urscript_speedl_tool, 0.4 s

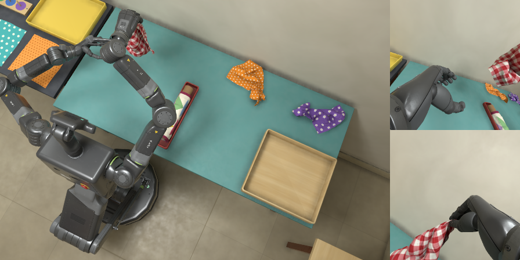R -245 1095 775, 16 80 57, 20 -59 78, 0, tips 15 39 126, 21 51 126, 4 49 126, -13 47 122, -28 49 110. L -439 1399 813, 90 38 -20, -24 7 -97, 62, tips 15 -10 124, 21 -88 126, 4 -86 125, -12 -85 122, -27 -87 109. Base. Camera 1626, 1 96 28, 100 -1 0

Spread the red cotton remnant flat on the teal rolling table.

speedl(in_tool([0.000, 0.000, 0.000, 0.00, 0.00, 0.00]), a=5) # right
rq_move(255) # right
set_thumb([0.000, 0.000, 0.000]) # right
set_index([0.000, 0.000, 0.000]) # right
set_middle([0.000, 0.000, 0.000]) # right
set_ring([0.000, 0.000, 0.000]) # right
set_little([0.000, 0.000, 0.000]) # right
speedl(in_tool([0.048, -0.004, 0.009, 0.09, 0.55, -0.16]), a=5) # left
rq_move(111) # left
set_thumb([0.000, -0.010, 0.000]) # left
set_index([0.000, 0.010, -0.001]) # left
set_middle([-0.001, 0.009, 0.000]) # left
set_ring([0.000, 0.011, 0.000]) # left
set_little([0.000, 0.010, 0.000]) # left
set_base([0.000, 0.000, 0.000])
